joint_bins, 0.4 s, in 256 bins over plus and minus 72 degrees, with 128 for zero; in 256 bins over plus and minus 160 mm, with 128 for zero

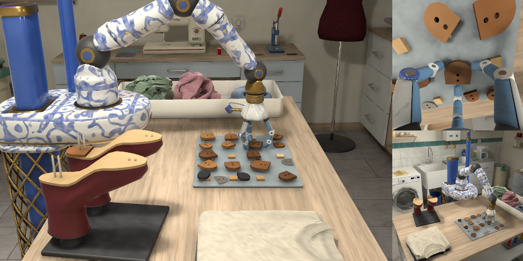R joints 7 56 13 87 -17 38 -30, 585 10 28, 1 0 -100, 73 68 0, 62, tips 0 -39 146, 34 19 146, -33 20 147. Torso joints 591. Base. Camera 436 -1460 637, -3 93 -36, 100 3 -2

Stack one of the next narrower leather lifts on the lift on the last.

128 129 128 128 128 128 128 67 128 133 128 123 126 128 133 125 128 128 128 128 128
